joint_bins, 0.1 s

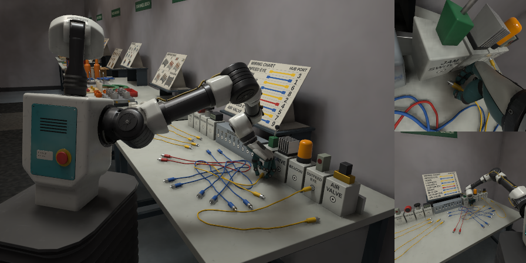R joints -25 123 86 -95 68 -64, 427 -559 19, -1 0 -100, -18 -98 0, 23, tips 15 28 124, 23 66 125, 6 66 125, -10 40 66, -21 39 59. Torso joints 193. Base. Camera -710 -548 522, 93 21 -29, 23 -97 3

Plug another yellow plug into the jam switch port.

127 128 128 128 127 129 60 128 128 128 128 128 128 128 128 128 128 128 128 128 128 128 128 128 128 128
